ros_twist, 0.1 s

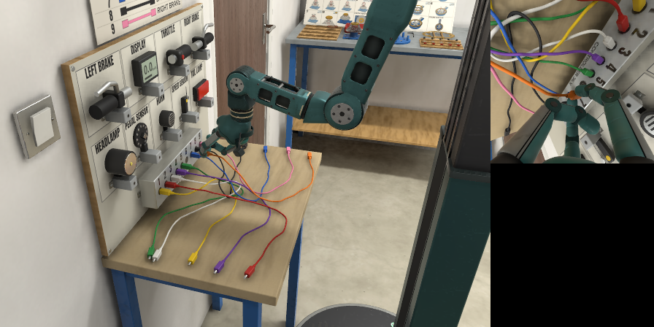R 524 -35 927, 66 1 -75, 75 1 66, 21, tips 0 29 104, 12 7 151, -12 7 151. Base. Camera 116 970 1511, 25 -83 -50, -96 -29 0

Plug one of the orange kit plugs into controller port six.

twist: {linear: {x: 0.067, y: 0.000, z: -0.076}, angular: {x: 0.03, y: 0.02, z: -0.05}}
gripper: {position: 0.006}
thumb: {thumb_x: 0.000, thumb_y: 0.000, thumb_z: 0.000}
index: {index_x: 0.000, index_y: 0.000, index_z: 0.000}
middle: {middle_x: 0.000, middle_y: 0.000, middle_z: 0.000}
cmd_vel: {linear: {x: 0.000, y: 0.000}, angular: {z: 0.00}}
